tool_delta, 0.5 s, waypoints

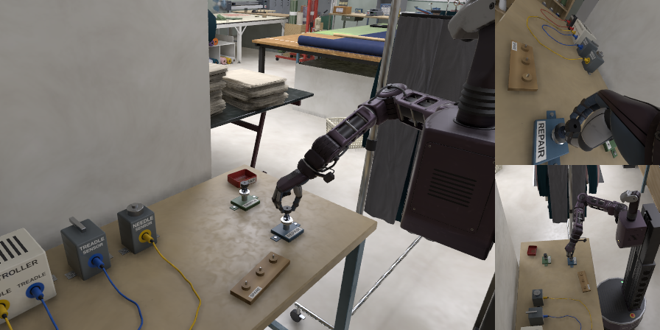R 125 583 928, 0 100 0, -100 0 -9, 19, tips 12 23 104, 20 54 105, 5 55 106, -9 35 48, -18 35 43. Base. Camera 667, 1 44 90, 100 -2 0

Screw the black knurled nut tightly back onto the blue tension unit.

R500499506501500548485t501512497i499496499m500494498r500500500l501499501 B500500500
